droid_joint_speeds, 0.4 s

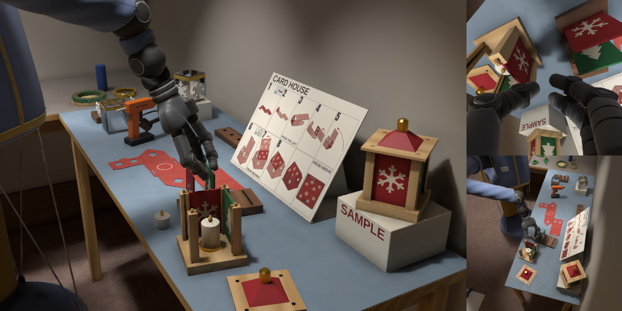R joints 118 28 -121 112 -55 -6 70, 813 -58 168, 40 12 -91, -23 97 3, 12, tips 0 -18 176, 15 16 178, -15 17 178. Torso joints 610. Base. Camera 1301 -1001 644, -37 84 -39, 92 40 -1

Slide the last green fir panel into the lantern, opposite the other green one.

[-0.03, -0.50, 0.06, -0.09, -0.53, -0.07, 1.40, 0.92, 0.000, 0.000, 0.000, 0.000, 0.000, 0.000, 0.000, 0.000, 0.000, 0.004, 0.000, 0.000, 0.000]
